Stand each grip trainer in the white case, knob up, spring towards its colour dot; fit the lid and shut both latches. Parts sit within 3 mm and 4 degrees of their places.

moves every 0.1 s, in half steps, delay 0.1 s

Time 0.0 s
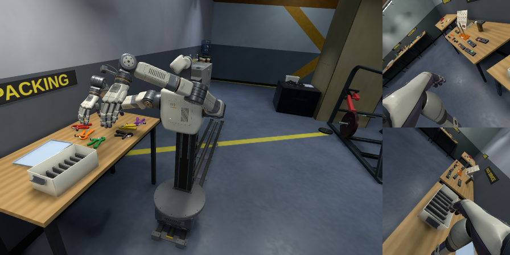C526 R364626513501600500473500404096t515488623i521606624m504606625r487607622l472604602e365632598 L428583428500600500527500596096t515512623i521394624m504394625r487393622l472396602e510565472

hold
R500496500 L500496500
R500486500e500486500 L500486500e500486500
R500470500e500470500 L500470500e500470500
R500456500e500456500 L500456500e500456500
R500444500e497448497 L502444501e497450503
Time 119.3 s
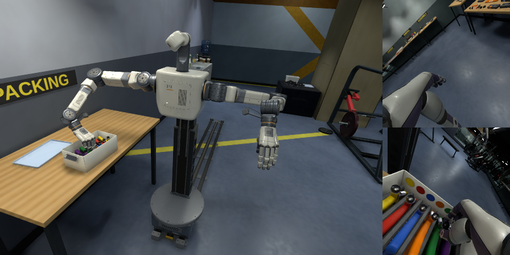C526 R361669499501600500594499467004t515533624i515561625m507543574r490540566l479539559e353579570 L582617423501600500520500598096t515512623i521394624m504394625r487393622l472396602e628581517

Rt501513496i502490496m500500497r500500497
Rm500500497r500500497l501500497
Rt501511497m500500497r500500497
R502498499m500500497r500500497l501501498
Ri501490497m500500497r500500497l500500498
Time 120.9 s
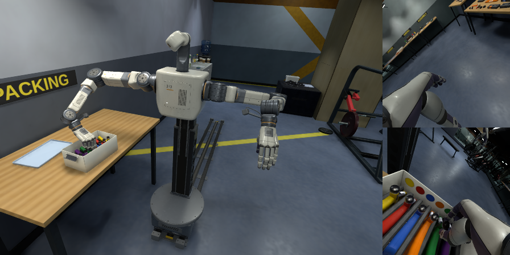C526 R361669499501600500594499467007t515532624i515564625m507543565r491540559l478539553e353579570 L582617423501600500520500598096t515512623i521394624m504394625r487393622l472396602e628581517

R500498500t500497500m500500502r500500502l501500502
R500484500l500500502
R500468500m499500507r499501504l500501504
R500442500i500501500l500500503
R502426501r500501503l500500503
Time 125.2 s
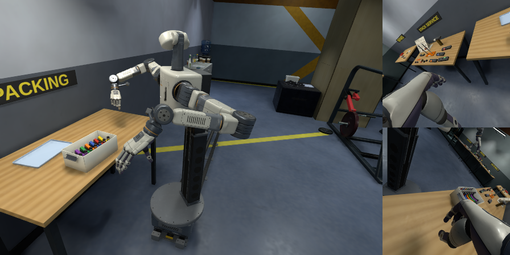C526 R366648617500600499537499407010t515529624i516565625m506543574r490541566l478540559e420570673 L455618401500600499587500550096t515512623i521394624m504394625r487393622l472396602e557582429

R500550500e500548500 L500550500e500546500
R500558500e498552499 L500558500e502548501
R500556500e498552499 L500556500e502550501
R500554500e500552500 L500552500e500552500
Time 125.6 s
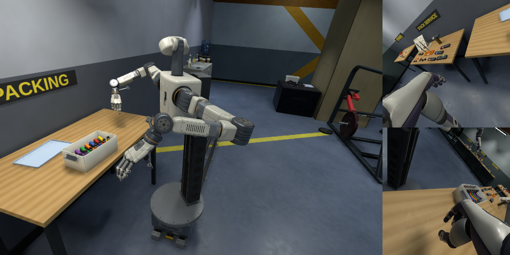C526 R366658617500600499537499407010t515529624i516565625m506543574r490541566l478540559e420580673 L455628401500600499586500550096t515512623i521394624m504394625r487393622l472396602e557591429

R500550500e500550500 L500550500e500552500
R500546500e500548500 L500546500e500550500
R500536500e504544501 L500538500e498548499
R500520500e506530502 L500520500e498532499
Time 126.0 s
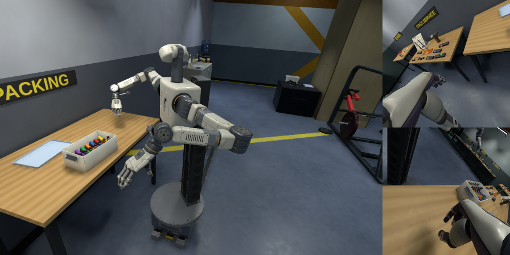C526 R366667617500600499537499407010t515529624i516565625m506543574r490541566l478540559e420587673 L455636401500600499586500550096t515512623i521394624m504394625r487393622l472396602e557599429

Re502512501
hold
hold
hold
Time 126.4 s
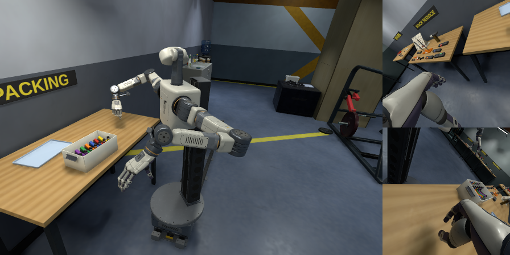C526 R366668617500600499537499407010t515529624i516565625m506543574r490541566l478540559e420591673 L455638401500600499587500550096t515512623i521394624m504394625r487393622l472396602e557603429

hold
R479494478500512500500
R458490455500526500500
R441490436500538500500
R438496431500540500500
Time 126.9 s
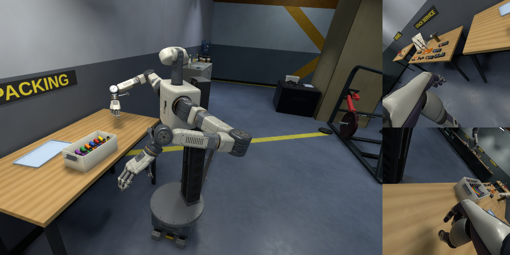C526 R361667612500600499527499404010t515529624i516565625m506543574r490541566l478540559e417595672 L455638401500600499586500550096t515512623i521394624m504394625r487393622l472396602e557603429

R435498428500542500500
R435500428499542502500t500503500i500496500
R435502428499542502500i500497499
R435504428500542500500i500497500
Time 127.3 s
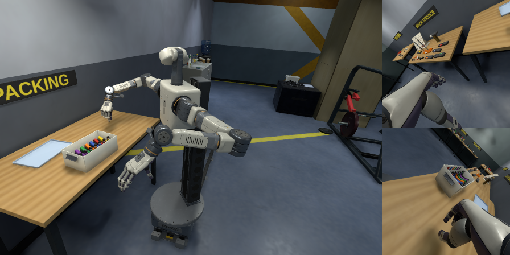C526 R349666598500600499499499400008t515530624i516564625m506543574r490541566l478540559e409603667 L455638401500600499586500550096t515512623i521394624m504394625r487393622l472396602e557603429

R435504428500542500500t500503499i500498499
R435506428500542500500t500501500i500499500
R435506428499542502500t500502500i500499500
R435508428499542502500t500506499i500495499m500500498r500500498l501500498
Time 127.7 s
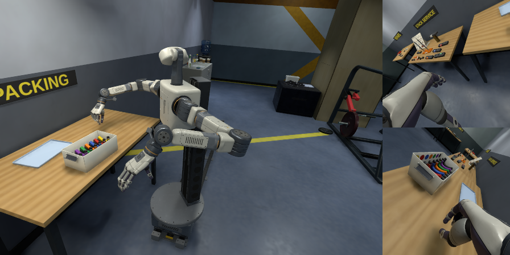C526 R336667584501600499472499404004t515533624i516561625m506543574r490541566l478540559e400612659 L455638401500600499586500550096t515512623i521394624m504394625r487393622l472396602e557603428

R435508426501542502500t500499501i500500501m500501500r500499500l501499500
R437510428502542501500t500502500i500499500
R437512428500542500500t500496501i500502501m500500501r500500501l500500501e451524437
R435512428500542500500
